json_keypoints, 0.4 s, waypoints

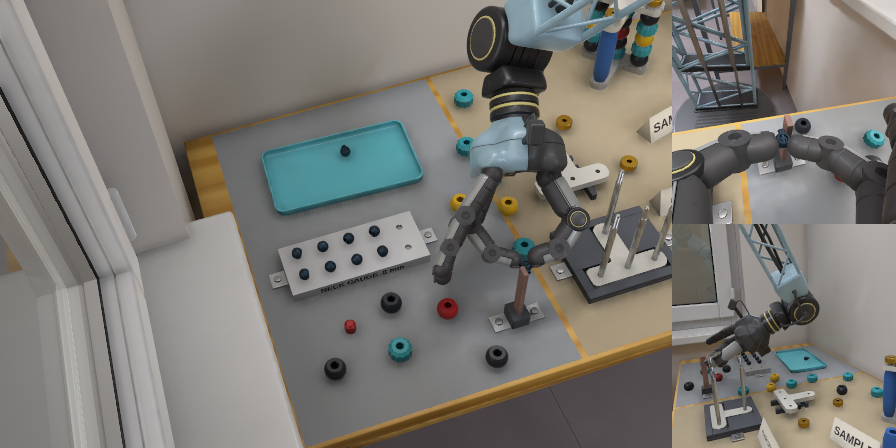R 502 189 874, -86 18 -48, 19 98 4, 7, tips 0 -17 159, 30 101 174, 0 13 161, -30 95 177. Base. Camera -47 462 1715, 62 -6 -78, -19 -98 -8
{"arm": {"points": [604.9, 167.2, 932.5, 499.7, 175.5, 873.9, 504.7, 202.1, 874.9], "thumb": [0.0, -17.2, 158.6], "index": [30.3, 100.7, 174.2], "middle": [0.0, 13.3, 160.8], "ring": [-30.3, 94.6, 176.5]}, "base": [0.0, 0.0, 0.000]}

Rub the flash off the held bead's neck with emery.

{"arm": {"points": [604.1, 168.9, 922.6, 499.3, 180.6, 864.3, 503.0, 200.2, 865.0], "thumb": [0.0, -7.1, 152.2], "index": [30.3, 100.4, 174.4], "middle": [0.0, -2.2, 151.5], "ring": [-30.3, 95.0, 175.8]}, "base": [-0.1, 0.0, 0.000]}
